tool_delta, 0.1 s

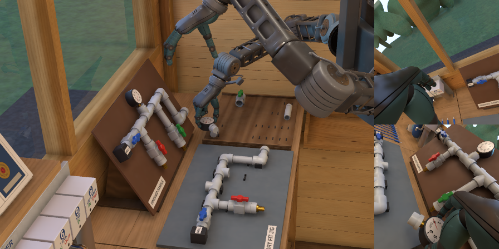R 21 997 1864, 0 100 0, -86 0 -51, 34, tips 15 12 124, 16 78 125, 6 45 63, -10 43 56. L -15 554 1398, 0 100 0, 100 0 10, 96, tips 15 12 123, 21 -106 124, 4 -106 125, -13 -107 122. Base. Camera 1107, -2 47 88, 100 5 0

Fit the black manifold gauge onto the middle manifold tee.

R539543500500500483485t501518498i501483497m500500500r500500500 L500500500 B500500500
